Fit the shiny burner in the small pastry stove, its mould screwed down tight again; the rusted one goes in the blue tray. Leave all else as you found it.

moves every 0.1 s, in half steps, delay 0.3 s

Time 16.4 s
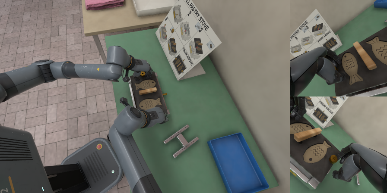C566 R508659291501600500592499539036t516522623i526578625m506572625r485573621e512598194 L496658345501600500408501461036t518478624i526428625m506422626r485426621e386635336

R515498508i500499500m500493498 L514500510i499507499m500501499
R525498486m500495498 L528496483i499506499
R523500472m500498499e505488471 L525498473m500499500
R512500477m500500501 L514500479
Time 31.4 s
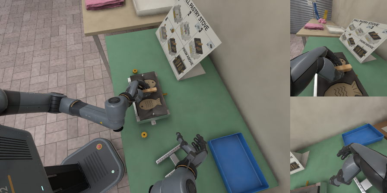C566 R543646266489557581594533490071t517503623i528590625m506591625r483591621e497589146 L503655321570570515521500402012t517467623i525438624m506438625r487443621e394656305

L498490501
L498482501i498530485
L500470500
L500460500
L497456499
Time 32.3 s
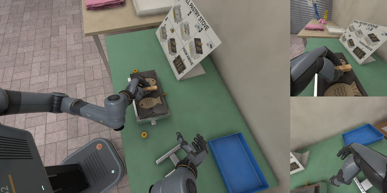C566 R543646266489558581594533490071t517503623i528590625m506591625r483591621e497589146 L503649322570570515522499402011t516466623i525438624m506438625r487444621e397655306

R469500541482490491500e526510536 L461482561e468500525
R458502560475486489500e536516554 L454490573500496500500e458502526
R451502570470484486500e541522571 L453492578502496499500t511456473i498529486m500519491r500504498e453500525
R449506571469484487500e541522581 L453492578502496499500r500502499e453498523
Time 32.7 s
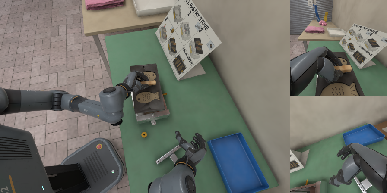C566 R542646268488560579594532490071t517503623i528590625m506591625r483591621e499590148 L501642327570570516522500403011t514466622i525439624m506437625r487443622e396654308

R447504571469484487500 L453492576e454496521
R447504571469482487500 L452490574500496500500i498529485r500504498e456496520
R448504573469482487500 L451490577e458494520
R450504573469482487500 L451492577502496499500e460494519
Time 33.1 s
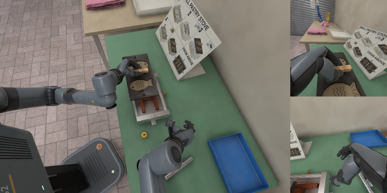C566 R531648283486578561598520497071t517503623i528590625m506591625r483591621e509595167 L490641346569570518525500403011t516466623i525439625m506438625r487445621e384654315

R448504573469482487500 L453492578502494499500r500505498e462492518
R447504571469484487500 L453492576e466490517
R445504572469484487500 L453490576500496500500e465488515
R445506572470482486500 L452492574500496500500e467488515
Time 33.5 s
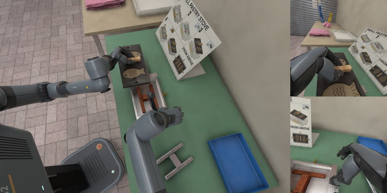C566 R520650299488592538599510506071t517503623i528590625m506591625r483591621e513596191 L480641363569570520527500404011t516466623i525439625m506438625r487445621e375653319

R449504571470482486500 L454488573502496499500e471488515
R454504565473484488500 L456490566502496499500e475490514
R463502548481488492500 L467490548e484490509
R474502529487492494500 L479492528500498500500e491494505
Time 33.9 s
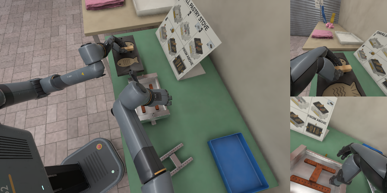C566 R509652314494599514598503518071t517503623i528590625m506591625r483591621e509594216 L471641380568570521530500405011t516466623i525439625m506438625r487445621e368650322

R489500512 L490490509e497496503
Le499498503
Lt511456472m500519490r500503498
hold
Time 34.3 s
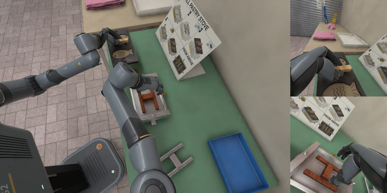C566 R502653323500600500597500525071t517503623i528590625m506591625r483591621e503593228 L465641390568570522532500405011t516466623i525439625m506438625r487445621e366649323

R497498497500500500500
Lr500505498
L496490495
hold
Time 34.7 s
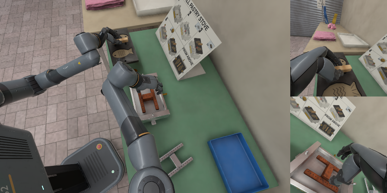C566 R502653323500600500597500525071t517503623i528590625m506591625r483591621e503593228 L465641390568570523532500405011t516466623i525439625m506438625r487446620e366649323

L496490495
Li498530485r500503499
hold
hold
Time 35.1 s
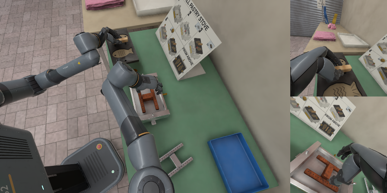C566 R502653323500600500597500525071t517503623i528590625m506591625r483591621e503593228 L465640390568570523532500405011t517466623i525439625m506438625r487447620e366649323

R499506496t500498500i500502500m500502500r500502500 Lr500501499
R501518496
R501536496i500502500m500502500
R501548496 Lt511456473r500504498
